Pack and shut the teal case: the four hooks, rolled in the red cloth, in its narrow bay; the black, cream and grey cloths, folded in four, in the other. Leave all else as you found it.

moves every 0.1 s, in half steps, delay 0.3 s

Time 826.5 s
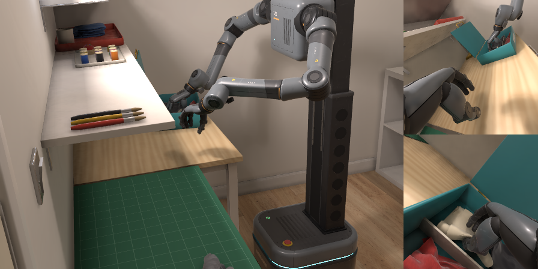C522 R458695784486599497404486477027t517525623i525568625m506568624r485569621e538601848 L483670676481597518569526432041t517482623i526425625m506425625r485424621e593619630

R500498500t500499500r500501500
R500496500
R502490501
R503484499e494480506
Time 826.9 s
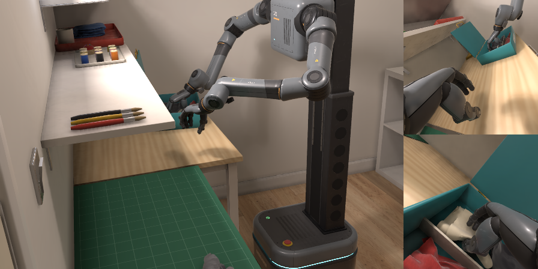C522 R458695784486599497404486477033t516522623i526572625m506572624r485572621e538601848 L483670676481597518569526432041t517482623i526425625m506425625r485424621e593619630

R503478499e494478506
R502474501
R503474499t500499500i500501500m500501500r500501500
R503474499
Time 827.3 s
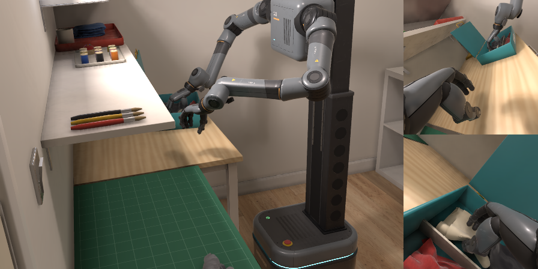C522 R458692784486599497404486477034t516522623i526572625m506572624r485573621e537599848 L483671676481597518569526432041t517482623i526425625m506425625r485424621e593619630

R503472499i500501500m500501500
R504470498
R505466496500498500500t500499500i500501500m500501500r500501500
R504462493499498502500
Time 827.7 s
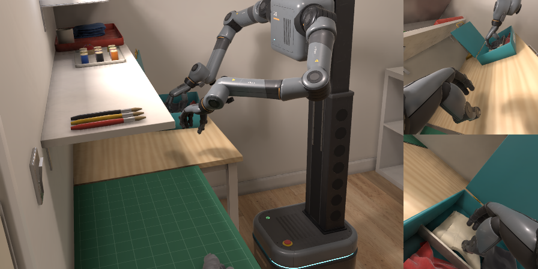C522 R458686784486599497404485477035t516521623i526573625m506573624r485573621e537595850 L483670676481597518569526432041t517482623i526425625m506425625r485424621e593619630

R505458489499498504500t501498500m500501500
R504458486498498506500
R506460484498496506500i500501500m500501500
R508464484498496506500
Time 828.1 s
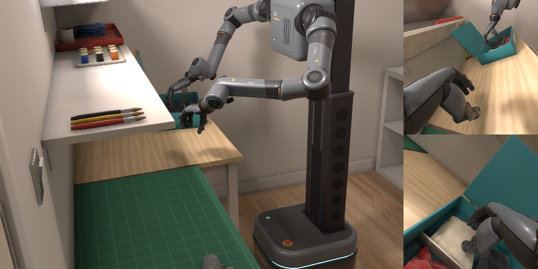C522 R460678783485599496404484476037t516520623i526574625m506574624r485574621e538590852 L483670676481597518569526432041t517482623i526425625m506425625r485424621e593619630

R508468481497496508500r500501500
R508476481497496508500
R509486479498496506500e498498499
R512492475498494506500e497502498
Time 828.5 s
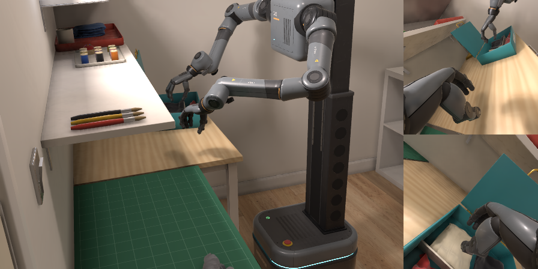C522 R461670779480598495406479474039t517519623i526575625m506575625r485574621e540586854 L483670676481597518569526432041t517482623i526425625m506425625r485424621e593619630

R517494468497490505500
R520496463497488505500
R523496455497488508500
R526496450497486508500
